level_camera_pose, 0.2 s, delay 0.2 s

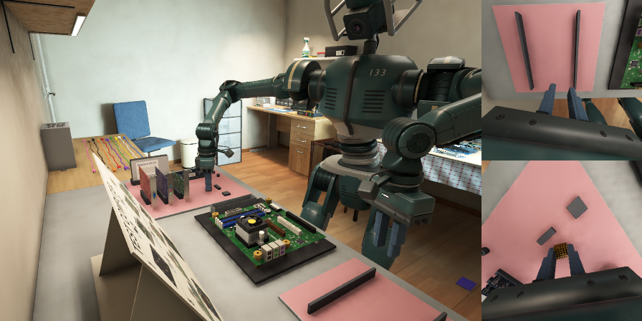R -118 416 975, 1 100 0, 4 0 -100, 23. L 280 312 452, 1 100 0, -29 0 96, 24. Base. Camera 443, 0 31 95, 100 -1 0
R470604494501600500504500400023 L570578363501600500471500596024 B500500500

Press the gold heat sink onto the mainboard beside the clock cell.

R477594487501600500512500401000
